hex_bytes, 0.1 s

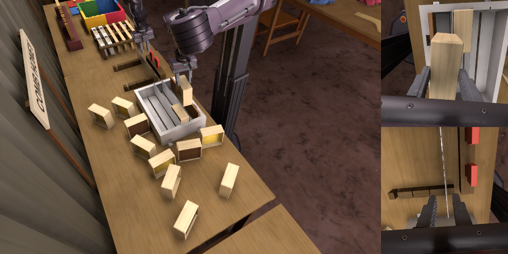R -255 718 1138, 0 100 0, 88 0 48, 25. L -27 663 801, 0 100 -1, -93 0 -36, 45. Base. Camera 908, 1 78 62, 100 -1 0

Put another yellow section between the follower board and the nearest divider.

800800800800800800C5D74A8138027F47E7792ADF800800800
